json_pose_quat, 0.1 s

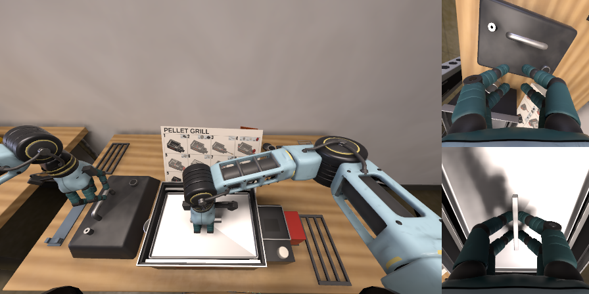R 291 49 154, -1 0 -100, -100 1 1, 2, tips 19 -9 131, 19 10 130, -19 10 130, -19 -8 131. L 351 391 215, -1 0 -100, 97 25 -1, 19, tips 19 18 131, 19 -17 131, -19 -18 131, -19 18 131. Base. Head 0 47. Camera 133 2 665, 68 0 -73, 0 -100 0
{"right": {"position": [0.291, 0.049, 0.154], "rotation": [0.004, 0.702, -0.712, -0.007], "gripper": 0.002, "thumb": [0.019, -0.009, 0.131], "index": [0.019, 0.010, 0.130], "middle": [-0.019, 0.010, 0.130], "ring": [-0.019, -0.008, 0.131]}, "left": {"position": [0.351, 0.391, 0.215], "rotation": [0.001, -0.611, -0.792, 0.004], "gripper": 0.019, "thumb": [0.019, 0.018, 0.131], "index": [0.019, -0.017, 0.131], "middle": [-0.019, -0.018, 0.131], "ring": [-0.019, 0.018, 0.131]}, "base": [0.000, 0.000, 0.000], "head": [0.001, 0.820]}

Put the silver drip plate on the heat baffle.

{"right": {"position": [0.290, 0.049, 0.151], "rotation": [-0.006, 0.701, -0.713, 0.003], "gripper": 0.000, "thumb": [0.019, 0.005, 0.125], "index": [0.019, -0.015, 0.116], "middle": [-0.019, -0.012, 0.118], "ring": [-0.019, 0.014, 0.118]}, "left": {"rotation": [0.001, -0.611, -0.792, 0.003], "middle": [-0.019, -0.017, 0.131], "ring": [-0.019, 0.019, 0.131]}}
